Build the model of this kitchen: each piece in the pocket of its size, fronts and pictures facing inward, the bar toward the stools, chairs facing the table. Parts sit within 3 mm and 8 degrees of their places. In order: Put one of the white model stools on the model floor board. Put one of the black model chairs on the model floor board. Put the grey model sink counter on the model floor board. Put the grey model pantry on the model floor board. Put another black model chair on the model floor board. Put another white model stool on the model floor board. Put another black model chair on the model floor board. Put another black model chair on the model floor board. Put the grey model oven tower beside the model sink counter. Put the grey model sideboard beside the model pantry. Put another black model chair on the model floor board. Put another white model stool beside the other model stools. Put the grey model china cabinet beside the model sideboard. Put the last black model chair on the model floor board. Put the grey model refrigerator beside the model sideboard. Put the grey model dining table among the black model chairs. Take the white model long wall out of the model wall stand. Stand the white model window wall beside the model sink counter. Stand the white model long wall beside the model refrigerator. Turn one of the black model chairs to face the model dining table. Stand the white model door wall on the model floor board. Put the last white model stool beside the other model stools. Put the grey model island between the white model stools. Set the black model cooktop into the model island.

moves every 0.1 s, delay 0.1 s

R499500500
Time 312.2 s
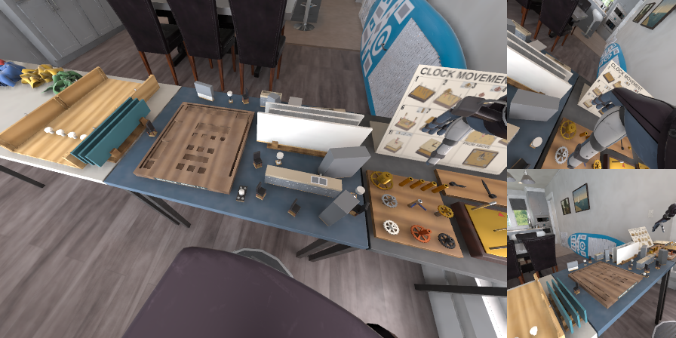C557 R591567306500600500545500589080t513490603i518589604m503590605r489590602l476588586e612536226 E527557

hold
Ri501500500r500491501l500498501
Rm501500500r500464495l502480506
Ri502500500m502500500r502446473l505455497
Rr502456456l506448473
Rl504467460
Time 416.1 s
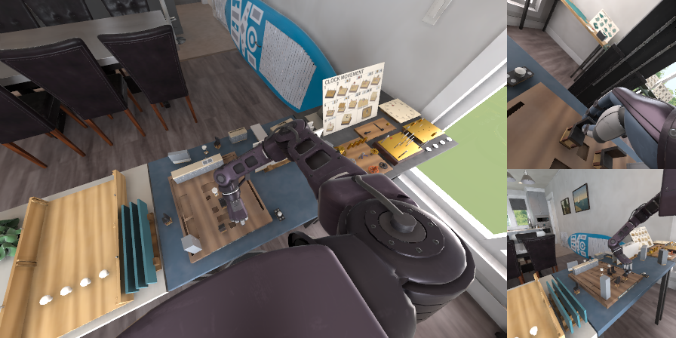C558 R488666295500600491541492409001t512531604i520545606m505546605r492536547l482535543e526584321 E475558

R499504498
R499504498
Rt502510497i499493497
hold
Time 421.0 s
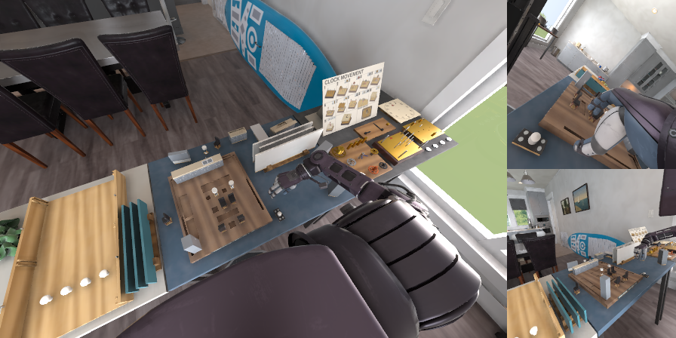C558 R528657317465592483412462471053t512506604i520573605m505572605r492534555l482533550e585600280 E475558

R571489514500519488500e525477481
R567484513501517488500e522476484
R563480512501515488500e520476487
R556477510501513489500e517477490
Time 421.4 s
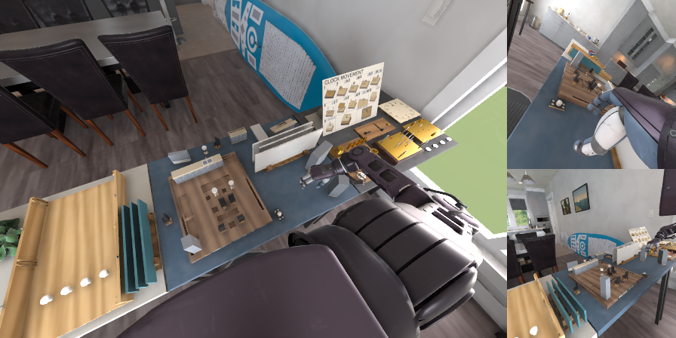C558 R559652324478597491403478497053t512506604i520573605m505572605r492534555l482533550e596591271 E475558

R550476510502511490500e514477493
R542476509502509491500e511479494
R535476509502508492500e509481497
R530477508502507493500e508482499
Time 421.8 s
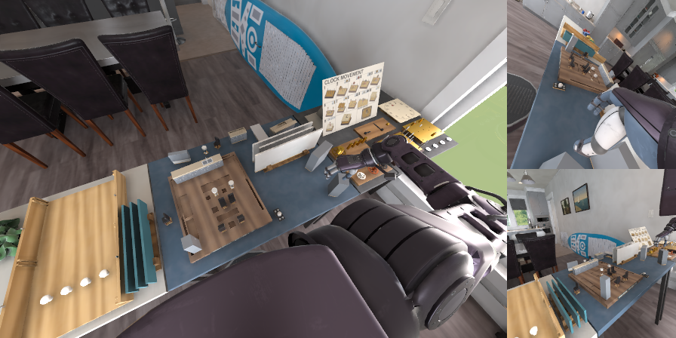C558 R581641328491599496401491513053t512506604i520573605m505572605r492534555l482533550e602581267 E475558

R524480507502505494500e507483501
R518483506501504495500
R513486505501503496500
R508490504
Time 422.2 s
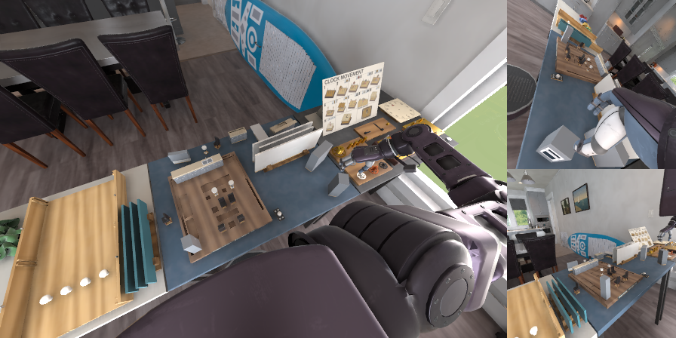C558 R591633331498600499402498520053t512506604i520573605m505572605r492534555l482533550e605574267 E475558

R504494502500501499500
hold
hold
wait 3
R498499501
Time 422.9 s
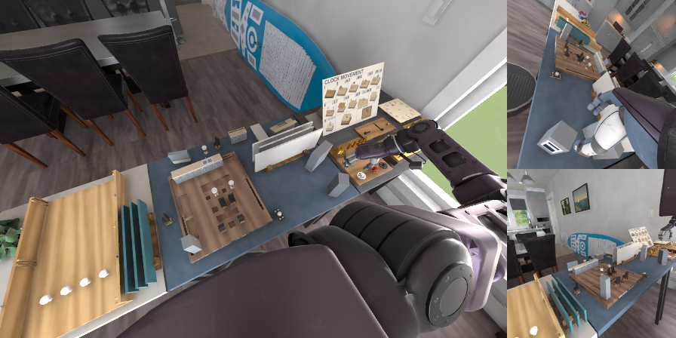C558 R593631332500600500402500521053t512506604i520573605m505572605r492534555l482533550e605573267 E475558

hold
hold
hold
R498511499501500499500e499502501
R498525499e498503505
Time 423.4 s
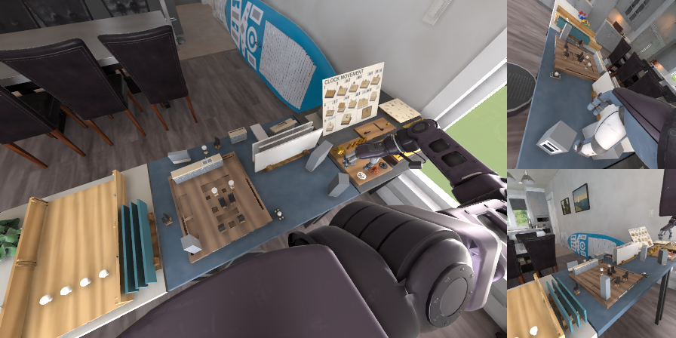C558 R593631332500600500402500521053t512506604i520573605m505572605r492534555l482533550e605573267 E475558

R498538499e496504512
R498545500e492512515
R499544500e489519514
R499538500e487524511
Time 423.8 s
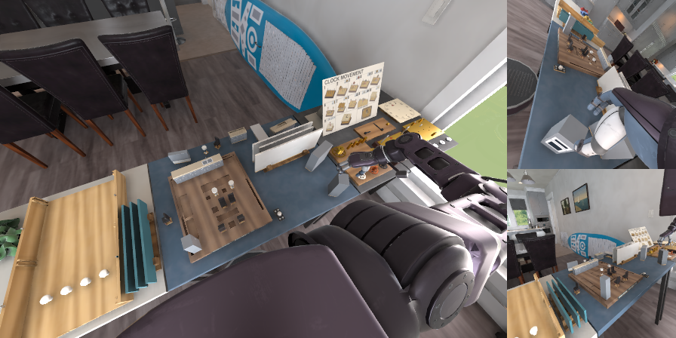C558 R593646332500600500402500521053t512506604i520573605m505572605r492534555l482533550e603575271 E475558

R499527499
R498518499
R498509499
hold
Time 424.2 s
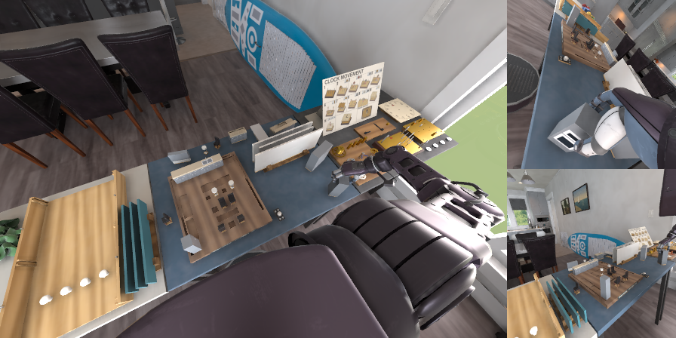C558 R593659332500600500402500521053t512506604i520573605m505572605r492534555l482533550e599583274 E475558

hold
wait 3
R500499499
hold
hold
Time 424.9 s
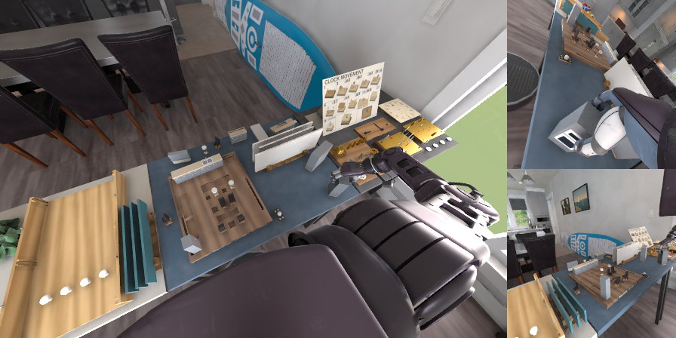C558 R593659332500600500402500521053t512506604i520573605m505572605r492534555l482533550e598584274 E475558

hold
Rt500512500i500488500m500488500
Rt501506500i499497500m500497500
Rt500504500i500497500m500497500
Ri500498500m500499500
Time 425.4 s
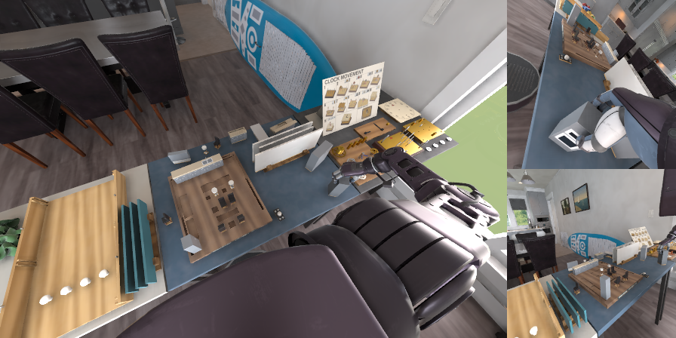C558 R593659332500600500402500521041t512513604i520567606m505567606r492534555l482533550e598584274 E475558

Rt501509499i500492499m500493499r500500499l500500499
Rt501518497i499489498m500489497r500500497l500500498
Rt502523495i499488498m500489497l501500498
Rl501501498
R497493500500503500500t502523495i499488498m500489497r500500498l501501498
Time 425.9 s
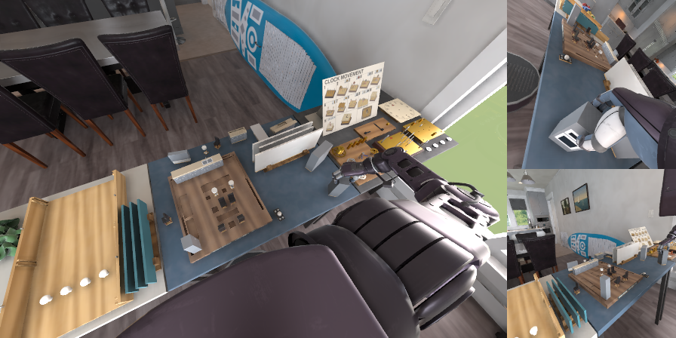C558 R593659332500600500402500521037t512514604i520564605m505564605r492534553l482533548e598584274 E475558

R494481501500509500500r500500498
R489472502500517500500r500500498l500500498
R483468503500525500500r500500498l500500498
R479468504500530500500e512483472
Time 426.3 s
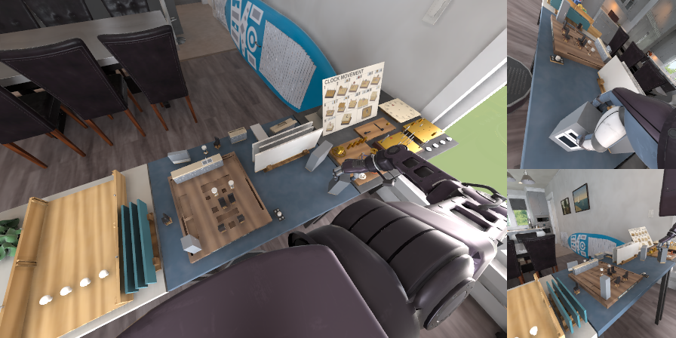C558 R591653332501600500406501534037t513514604i520563605m505564605r492534551l483534546e602579269 E475558

R478470505500532500500r500500498l500500498e506495471
R478472505500533500500e502503473
R478473505500533501500e499508477
R477472506500534501500r499501499l500501499e497512483
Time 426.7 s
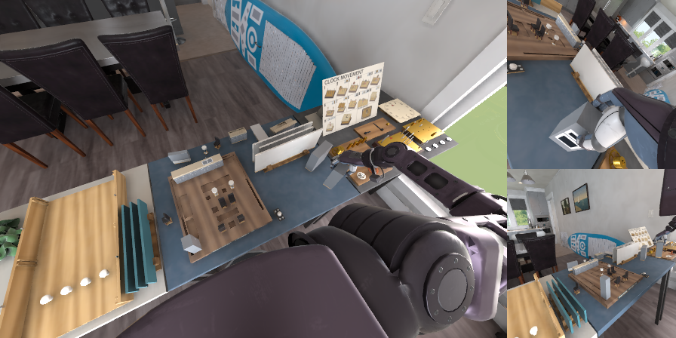C558 R582641335502600499431502572037t513514604i520563605m505564605r492534549l482534544e606574258 E475558

R478473506500533500500e495514491
R478473506500533500500
R479473506500533500500
R479474506500533500500r500501499l500501500
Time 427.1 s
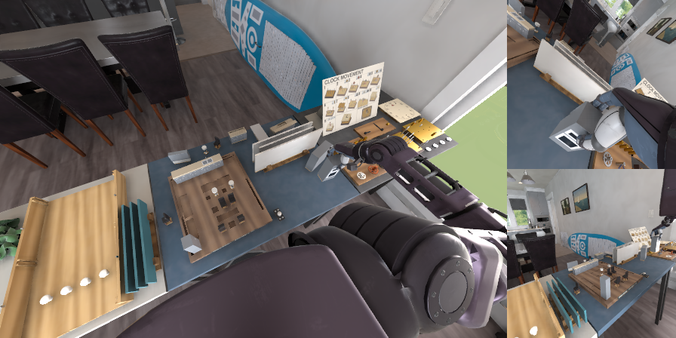C558 R573629337501600499473501596037t513514604i520563605m505564605r491535548l482535543e604580253 E475558

R479474506500533500500e500494529
R482477506500529500500e506477535
R486482504500522500500e506471533
R490488502500514500500e503479523
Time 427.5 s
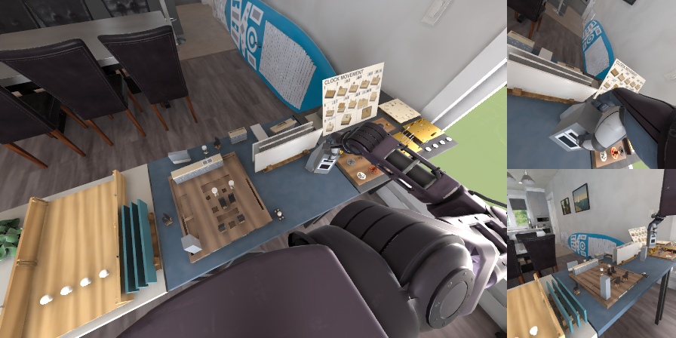C558 R565618339501600499519501598037t513514604i520563605m505564605r491536547l482535543e604578264 E475558

R495495501500507500500e501490511
Re500497503
hold
hold
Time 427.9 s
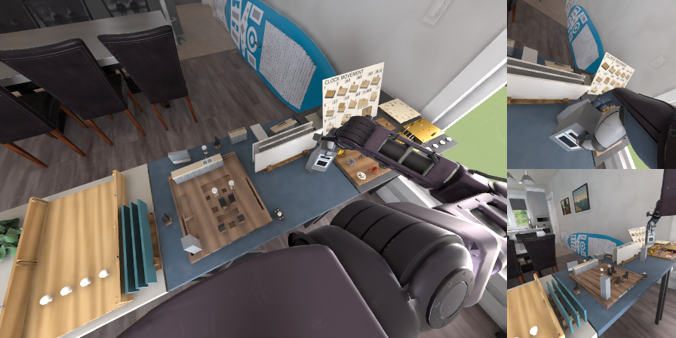C558 R563616340501600499532501595037t513514604i520563605m505564605r491536547l482535543e605573270 E475558

hold
hold
R498499500
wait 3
B500499503
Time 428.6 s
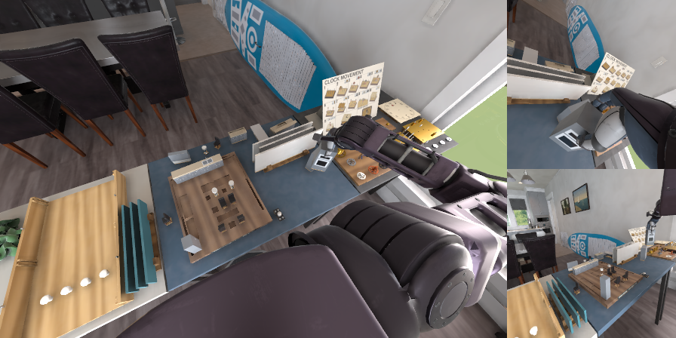C558 R563616340501600499532501595037t513514604i520563605m505564605r491536547l482535543e604573270 E475558

B501498510
R498500500 B503495521
B505493533
B507491544
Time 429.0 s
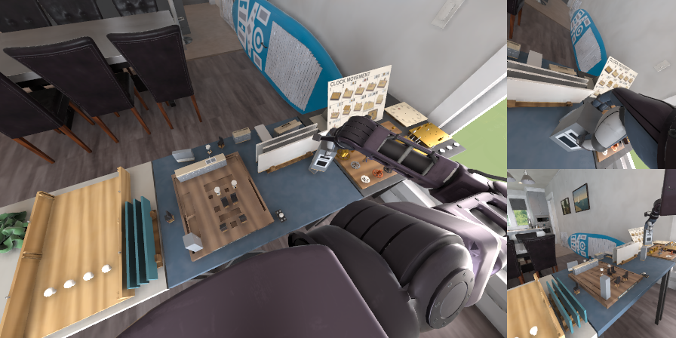C558 R563616340501600499532501595037t513514604i520563605m505564605r491536547l482535543e605573270 E475558

R499500501 B508489553
B509487561
B510486568
B511485573
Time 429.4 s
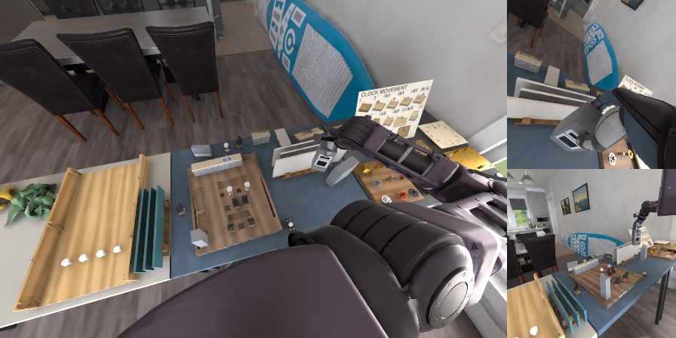C558 R563616340501600499532501595037t513514604i520563605m505564605r491536547l482535543e605573267 E475558

B511484577
B512483578
B512484578
B512484577
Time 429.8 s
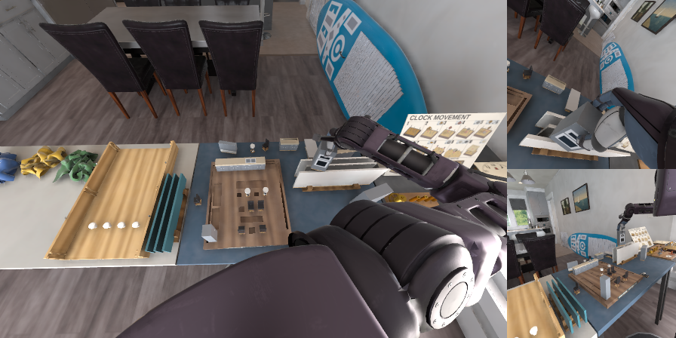C558 R563616340501600499532501595037t513514604i520563605m505564605r491536547l482535543e605573266 E475558

B511485573
B510486567
B509487562
B507489553
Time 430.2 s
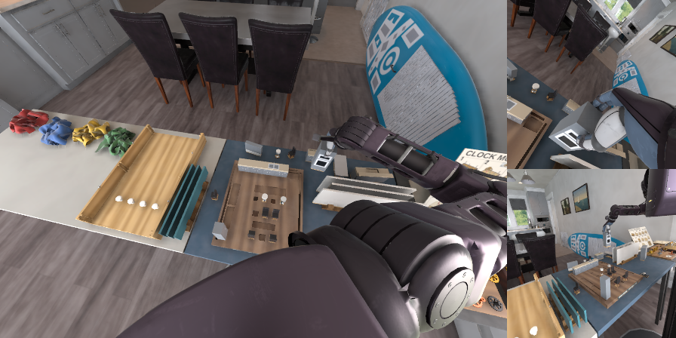C558 R563616340501600499532501595037t513514604i520563605m505564605r491536547l482535543e605573267 E475558

B506491543
B505493533
B503495522
B501497511
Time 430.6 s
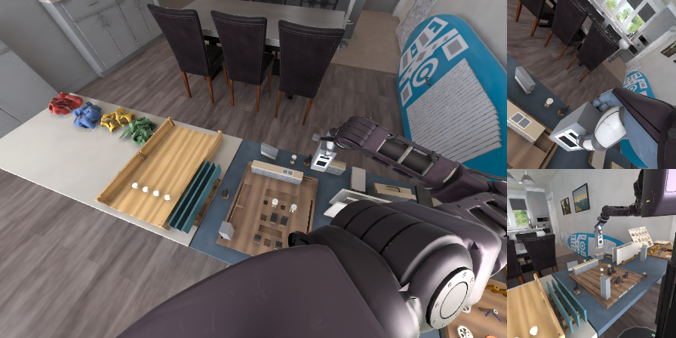C558 R563616340501600499532501595037t513514604i520563605m505564605r491536547l482535543e605573269 E475558

hold
hold
hold
hold
